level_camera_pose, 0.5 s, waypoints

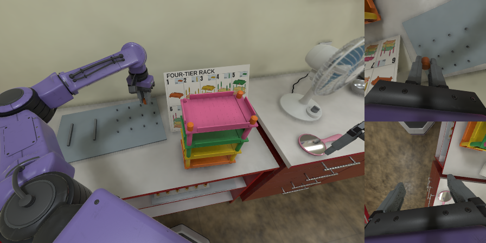R 366 319 132, 0 100 0, -49 0 87, 94. L -164 491 519, 0 100 1, -97 0 26, 19. Base. Head 27 51. Camera 691, 0 78 63, 100 0 0
R591580283500600500451500587094 L459623380500600501403500526019 B500500500 E500500

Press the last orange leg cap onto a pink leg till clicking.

L490593360500600500403500526000
